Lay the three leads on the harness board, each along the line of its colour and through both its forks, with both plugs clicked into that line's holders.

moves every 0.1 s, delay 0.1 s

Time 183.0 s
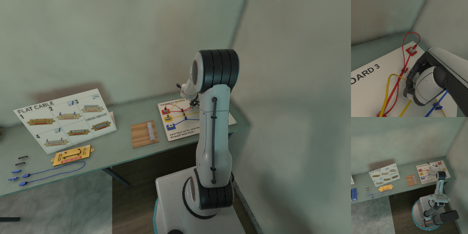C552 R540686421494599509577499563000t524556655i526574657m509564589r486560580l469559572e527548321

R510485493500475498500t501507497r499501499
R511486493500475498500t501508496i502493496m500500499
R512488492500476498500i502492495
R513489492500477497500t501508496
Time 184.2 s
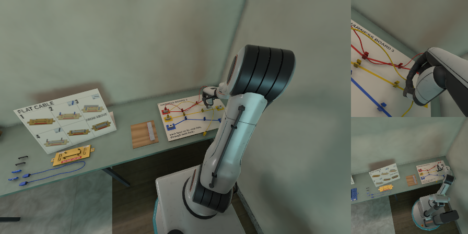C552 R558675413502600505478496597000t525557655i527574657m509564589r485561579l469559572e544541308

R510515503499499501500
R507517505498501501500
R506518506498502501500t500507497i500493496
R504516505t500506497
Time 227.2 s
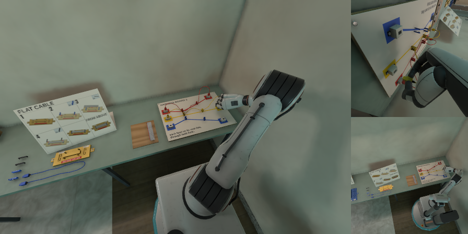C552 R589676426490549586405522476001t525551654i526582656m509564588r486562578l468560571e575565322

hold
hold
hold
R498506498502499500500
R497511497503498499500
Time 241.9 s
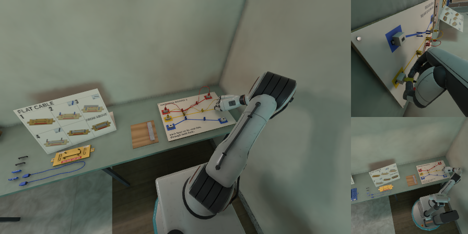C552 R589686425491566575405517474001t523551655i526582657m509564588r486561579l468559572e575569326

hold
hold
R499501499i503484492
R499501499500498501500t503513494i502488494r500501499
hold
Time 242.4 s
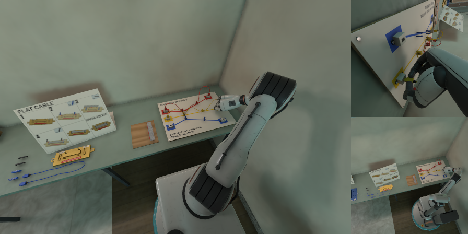C552 R588686424491566575405517473001t522551655i526582657m509564588r486561579l469559572e575569326

R500502500500501501500t504514494i503486493
R499503500500503501500t504517492i503484491
R499503500499501501500t504514494i503486493
R500503500499498501500t504517492i503484491
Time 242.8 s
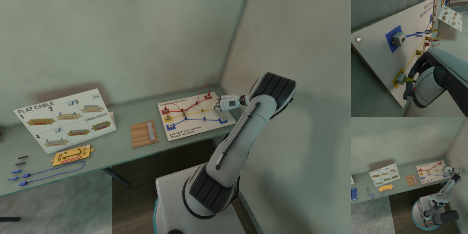C552 R588686424491566574405515474001t522551654i526582657m509564588r486562579l469559572e575569327

Rt505520491i504482490
R500504500500501501500t505522489i504479488
Rt506524487i504477486
R500503499t507526486i503475484
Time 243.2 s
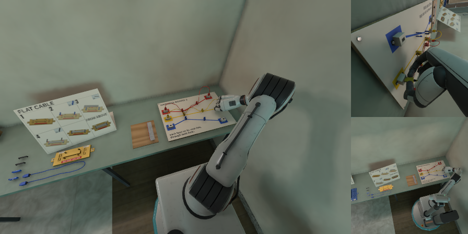C552 R589687424489567574405514474000t521552654i527582657m509564588r486562579l469559572e576570327

Rt507526486
hold
hold
R499502501500502501500
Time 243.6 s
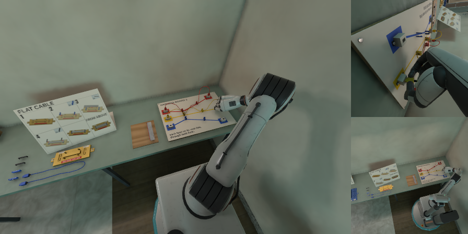C552 R589687424489567574405514474000t520552654i525583657m509564588r486562579l469559572e576570327

R499503501500504502500
R500504501500505502500
R500504501500504501500
R500505501500502501500
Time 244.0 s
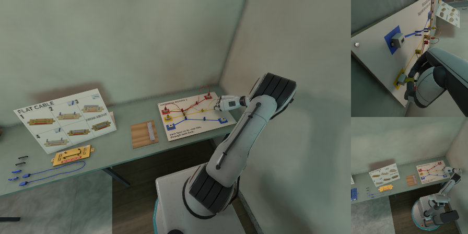C552 R589687424492567574403512479000t519552654i525583657m509564588r486562579l469559572e576570326

R500505501500500502500
hold
hold
R499502500t509525486m500500501
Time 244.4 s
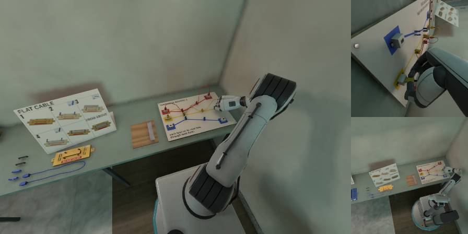C552 R589687424491567574403510479000t519552654i525583657m509564588r486562579l469559572e576570327

R499500499t508518491i504481489m500499504r500499502l501499502
R499499500501501501500t506504497i501495496m500497510r500497508l501498507
R499498501502502502500t505494500i500505499m500500511r500495510l501498508
R499497501503504502500t504493501i498507500m500500509r500497510l501498509
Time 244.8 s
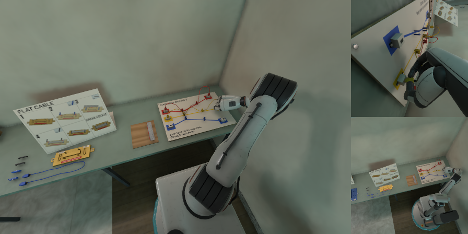C552 R588687424491566575402509481001t522550654i526583656m509562598r486558586l469557578e576570326

R500495501503506503500t503493501i498508501m500500507r500499507
R500494501504507504500t501496500i499503500m500499505r500500503l501499504
R501495502504507504500t500499500r500500502
R500496502504507504500i500499500
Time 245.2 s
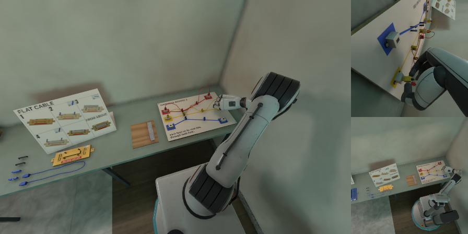C552 R589684425495562578401505489011t525543654i525590657m509562605r486557593l470556584e576568325

R500495502505507504500i500499500
R500496502504506503500t500501500m499500501
R501497501503504502500
hold
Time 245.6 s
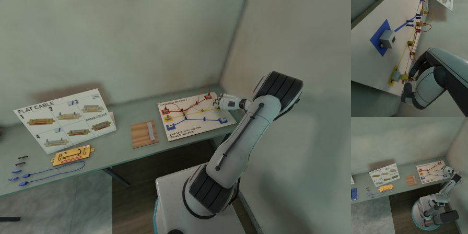C552 R589682427500557582400500500010t525544655i525589657m509561605r486557594l470556585e576566323

Rm500501501
R499501500500500500500m500501500
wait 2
Rt499502500i500497500
Rt500504500i501495500
Rt500504500i501495500
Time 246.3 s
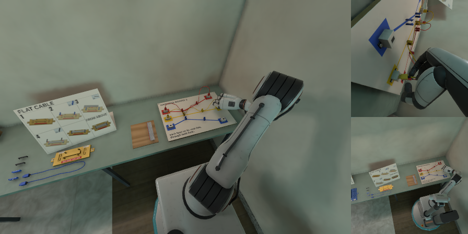C552 R589681427500557582400500500009t524545655i525588657m509562605r486557594l470556585e576566323

Rt500503500i500494500
Rt500503500i500495500
Ri501494500
Rt500503500i501494499
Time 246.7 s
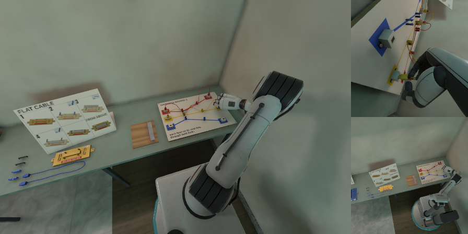C552 R589681427500557582400500500002t524549655i525584657m509562605r486557594l470556585e576566323

R500502499t500503500i500499499
Rt500504500
Rt500504500
R500502500t500504500
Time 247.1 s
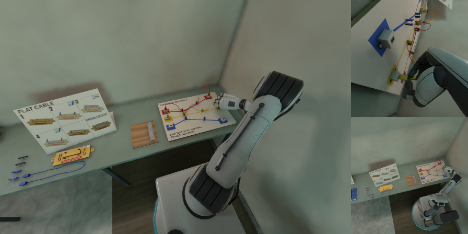C552 R589681427500557582400500500000t525553655i526582657m509562605r486557594l470556585e576566323

Rt500504500
Rt501504498i501495498m500499499
Rt502513492i503485492m500499496r500501497l500500497
Rt504522486i505476486m500499495r500500496l501500496
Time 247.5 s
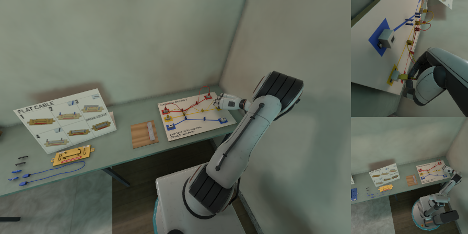C552 R589681427500557582400500500000t524556655i526582657m509562605r486557594l470556585e576566323

Rt504524485i505476485m500500495r500500496
Rm500500495r500500496l501501496
Rt503522487i504480488m500500496r500500496
Ri504480489m500500496r500501496l501501497
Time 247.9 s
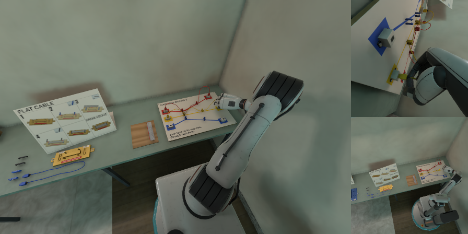C552 R589681427501556583400500501000t525559652i527576653m509562599r486557589l470556580e576566323

Rm500500496r500501496l500501497
Rm500500496r500501496l500501497
Rm500500496r499501496l500501497
Rm500501496r499501497l500501497
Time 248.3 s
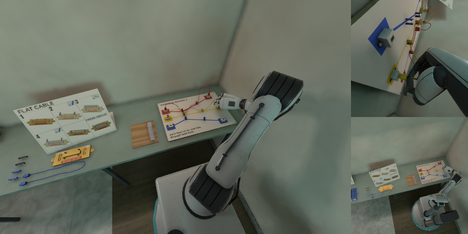C552 R589681427501556583400500501000t525559653i527576654m509562594r486558584l470558576e576566323

Rr499501497
R499504499m500502498r500502498l500501498
R499505500
R499506500m500501499r500502499
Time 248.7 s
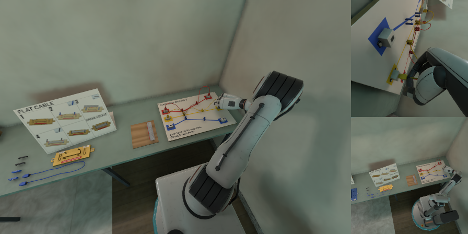C552 R590681427501556583400500501000t525559653i527576654m509563590r486559580l469559573e576566323

R498508500
hold
hold
hold
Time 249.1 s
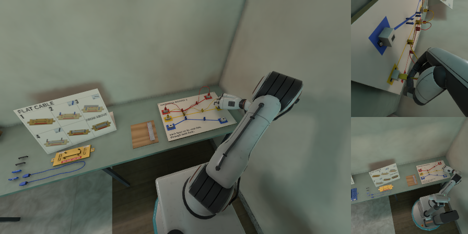C552 R589682428501557582400500501000t525559652i527576654m509564589r486561579l469559572e576567324

R499508499
R499509499
R499510499
R498509498
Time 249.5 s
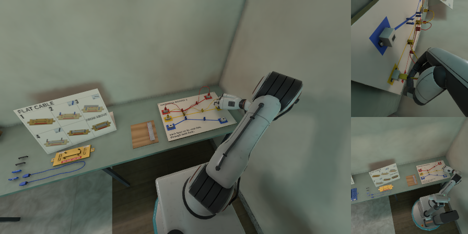C552 R590682428501557582400500501000t525560652i527576654m509564589r486561579l469559572e577567324

R498510498
R498511497
R498511497
hold
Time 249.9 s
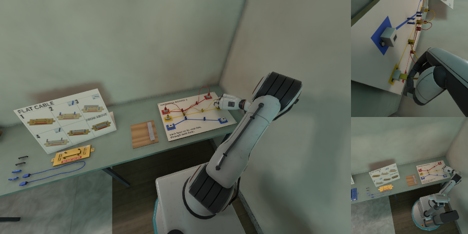C552 R590683428501557582400500501000t525559652i527576654m509564589r486561579l469559572e577567324

hold
R498506498t503518489i504483490m500499501r500500501l500500501
R499501499t501505496i501494497m500500503r500497504l500500504
R499500499t500490502i499508502m500499508r500497507l501497509
Rt500485503i498514503m500499510r500497512l501497510
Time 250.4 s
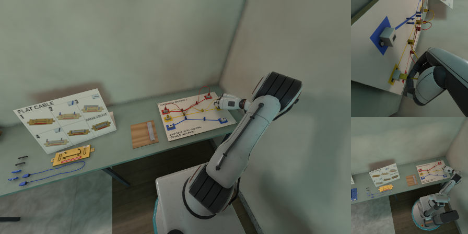C552 R589683428500557582400500500000t525558653i527576654m509564591r486559582l469559575e576567324

Rt500484503i498515503m500499507
R500499499t500491501l501499504
R500498496t500498499i500502500m500500503r500500502
R500498492i500499500m500499506
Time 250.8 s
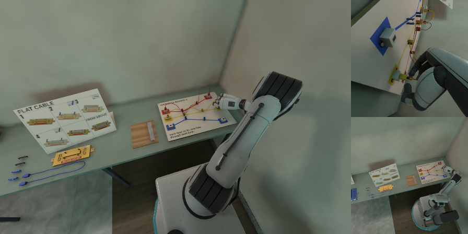C552 R589682427500557582400500500013t525542655i525591657m509562600r486557593l470556584e576567323

R499497486r500500501
R499495480m500500503
R499490476
R498486476499501500500
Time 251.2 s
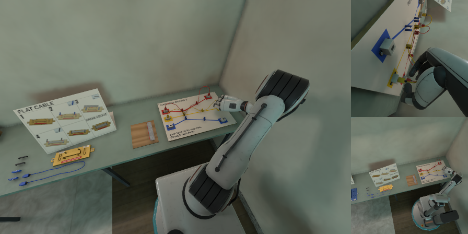C552 R589680420501556583400500501011t525543654i525590657m509561605r486557594l470555584e576564320

R487486482497502501500
R473487490494503503500
R457486491491505505500
R446483489490507505500
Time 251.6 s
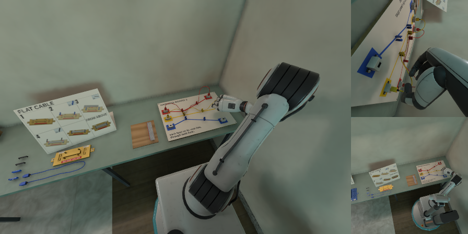C552 R581674413502561579400497505011t525543654i525590657m509562605r486557594l470555584e570555314

R440481487490507505500
R440481486490506504500
R441482486491505504500
R441482486492504503500
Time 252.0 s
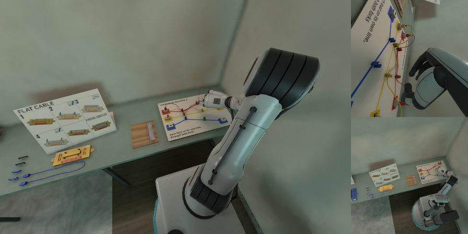C552 R556666407507573568402493517011t525543654i525590657m509562605r486557594l470555584e553542305

R441482486493503503500
R441482486494502503500
R441483485495501503500
R442485485496501503500
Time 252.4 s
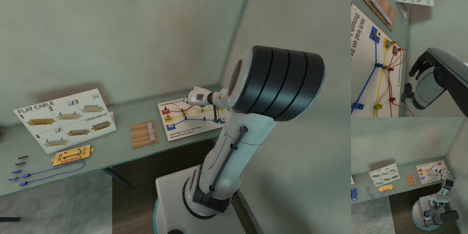C552 R530658400508580559403493523011t525543654i525590657m509562605r486557594l470555584e538535291

R442487484496501503500
R442489483496500503500
R442491483496500503500
R441492482496499504500
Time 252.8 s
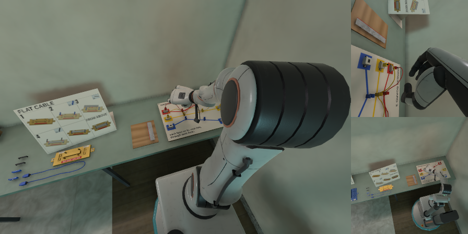C552 R502652392508584553404492527011t525543654i525590657m509562605r486557594l470555584e531532274

R442492482496499504500
R443494481496499504500
R442497480496499504500
R443499480496499504500
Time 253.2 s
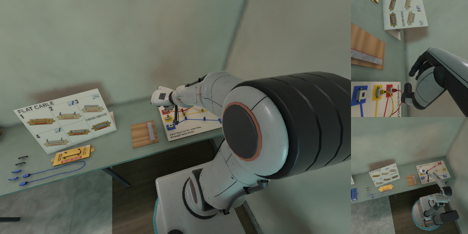C552 R480650384505587548404490527011t525543654i525590657m509562605r486557594l470555584e531532270

R443501480495499504500
R442502478495500504500
R443503478495500504500
R444502478495500504500
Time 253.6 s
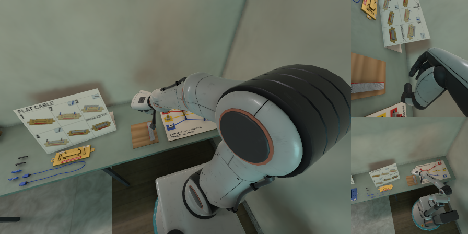C552 R454650374502591542405489530011t525543654i525590657m509562605r486557594l470555584e530532271

R444504478494501504500
R443504478494502504500
R445504479495503504500
R447503479495503504500
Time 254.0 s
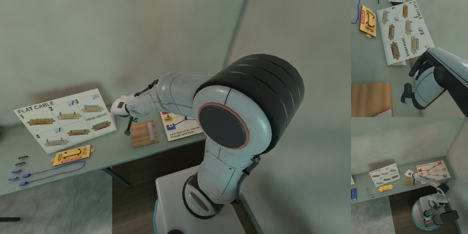C552 R430653364500594534407488534011t525543654i525590657m509562605r486557594l470555584e523532277

R447501478495504504500
R446499479495505504500
R445499479494505504500
R444501478494506504500
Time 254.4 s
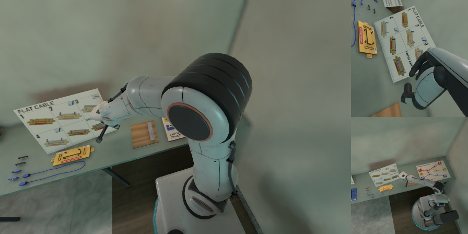C552 R407654353498596527410487542011t525543654i525590657m509562605r486557594l470555584e512534282

R445503476494508504500
R444504475495509504500
R445506476495509504500
R446508475494510505500
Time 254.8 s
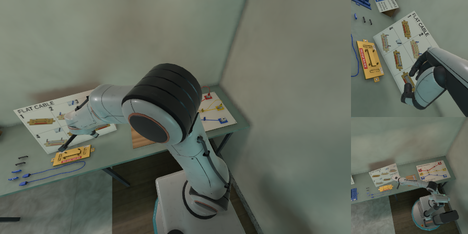C552 R383655342497598518417488555011t525543654i525590657m509562605r486557594l470555584e498539284

R449511473494511505500
R449516471494511504500
R454523470494512503500
R461530469494512502500
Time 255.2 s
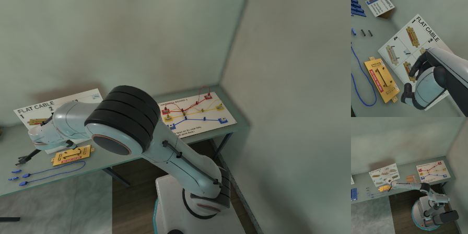C552 R358663327495600508431491571011t525543654i525590657m509562605r486557594l470555584e476552282

R469534469495511502500
R475535471496510501500
R482529477497508501500
R488522483497506501500
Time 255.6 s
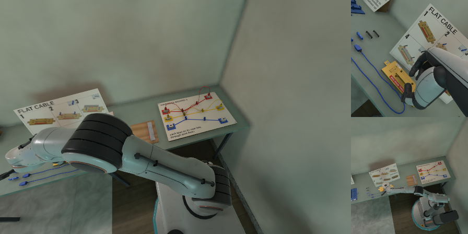C552 R347675315496600502442496581011t525543654i525590657m509562605r486557594l470555584e465562279

R494512491498504501500
R498505497
hold
hold
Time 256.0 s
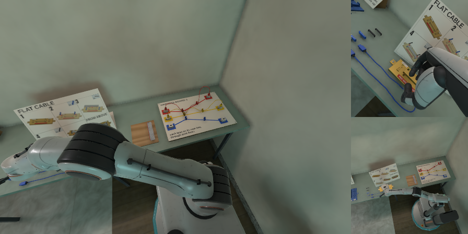C552 R344680311495600500446497584011t525543654i525590657m509562605r486557594l470555584e460567277

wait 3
R502500501
hold
R501500500
hold
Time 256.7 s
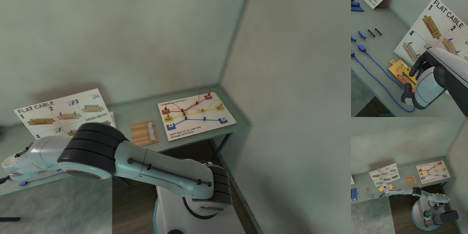C552 R345680312495600500446497584011t525543654i525590657m509562605r486557594l470555584e460567277

hold
B500505500
B500516500
B499531500
B499544500
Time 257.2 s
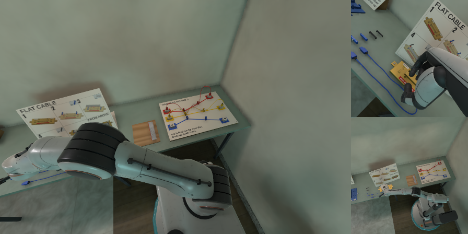C552 R333677313494600500447497585011t525543654i525590657m509562605r486557594l470555584e447565277

B499552500
B499558500
B499558500
B499554500
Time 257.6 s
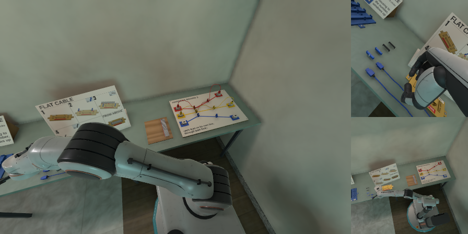C552 R340679310495600500446497584011t525543654i525590657m509562605r486557594l470555584e456566275

B500548500
B500537500
B500523500
B499509500
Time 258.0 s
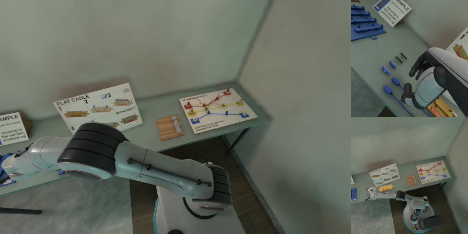C552 R341679313495600500446497584011t525543654i525590657m509562605r486557594l470555584e458566278

hold
hold
hold
hold
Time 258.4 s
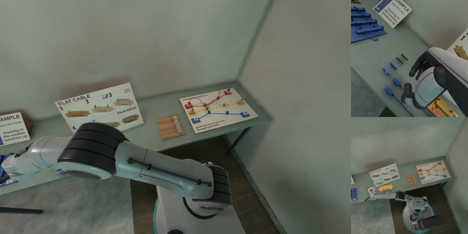C552 R341679314495600500447497584011t525543654i525590657m509562605r486557594l470555584e457566278

hold
hold
R502515501500499499500
R503529502500499498500
R503534502500499497500
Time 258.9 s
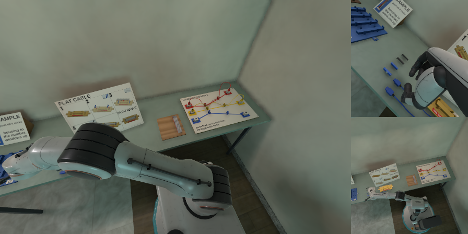C552 R342683314496600500446498584011t525543654i525590657m509562605r486557594l470555584e455569279

R502528502500498498500
R502522501500499499500
R502517500500500499500
R501508499
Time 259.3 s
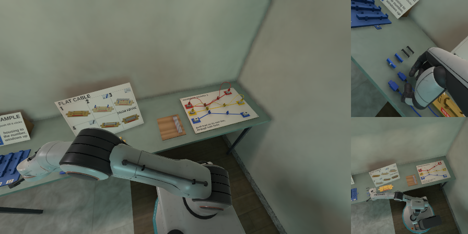C552 R343694315500600500445500583011t525543654i525590657m509562605r486557594l470555584e451574279

hold
hold
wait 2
R501501500
R501503500
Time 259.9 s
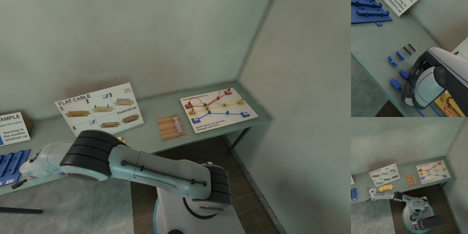C552 R343695314500600500444500583011t525543654i525590657m509562605r486557594l470555584e451575279

R501504500
R501504500
R500504501
R501500500
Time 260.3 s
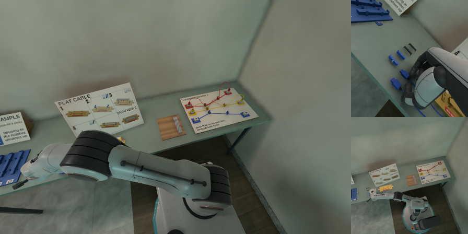C552 R343697314500600500444500583011t525543654i525590656m509562605r486557594l470555584e451575279

hold
hold
hold
hold
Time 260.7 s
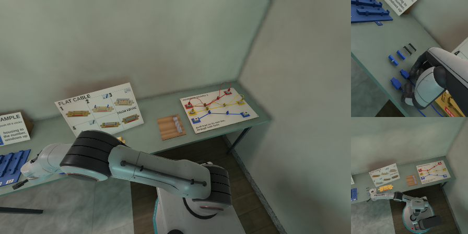C552 R343697314500600500444500583011t525543654i525590657m509562605r486557594l470555584e451575279

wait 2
R501502500
R501503500
R501500500
R501500500
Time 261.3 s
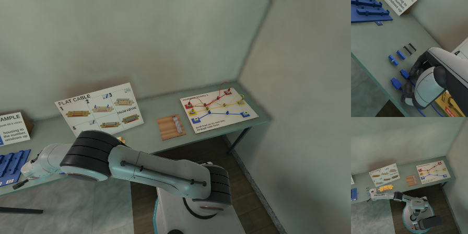C552 R343697314500600500444500583011t525543654i525590656m509562605r486557594l470555584e451575279

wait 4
Ri500499500
Rt500504500i501495500
hold
Rt499504500i500495500
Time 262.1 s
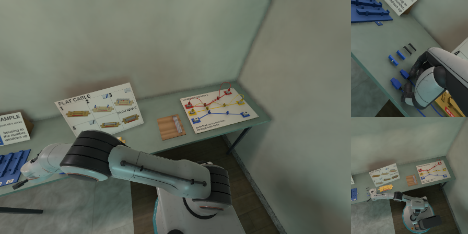C552 R343697314500600500444500583010t525544654i525589657m509562605r486557594l470555584e451575279

Rt500503500i500495500
Ri500495500
Rt500503500i501495500
Rt500503500i501495500
